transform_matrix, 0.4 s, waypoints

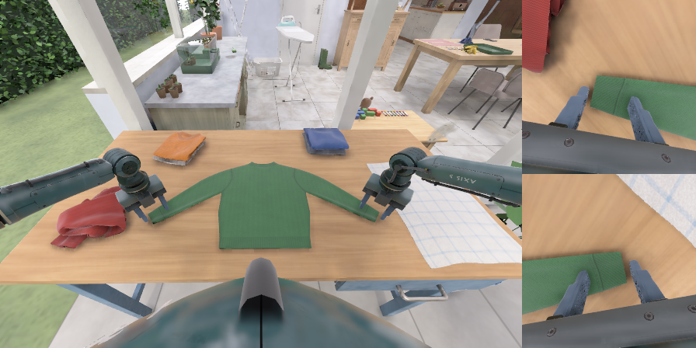R 473 -364 844, 1 0 -100, -64 -76 0, 56. L 465 340 845, 0 0 -100, 67 -74 0, 56. Base. Head 0 45. Camera 111 0 1365, 71 0 -70, 0 -100 0
right matrix: 0.765 -0.644 0.007 0.473 -0.644 -0.765 -0.001 -0.364 0.006 -0.004 -1.000 0.844; gripper: 0.056
left matrix: 0.740 0.673 0.000 0.465 0.673 -0.740 -0.003 0.340 -0.002 0.002 -1.000 0.845; gripper: 0.056
base: 0.000 0.000 0.000
head: 0.001 0.779

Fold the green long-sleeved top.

right matrix: 0.765 -0.644 0.007 0.473 -0.644 -0.765 -0.001 -0.364 0.006 -0.004 -1.000 0.835
left matrix: 0.740 0.672 0.000 0.465 0.672 -0.740 -0.003 0.340 -0.002 0.003 -1.000 0.836
head: 0.001 0.781
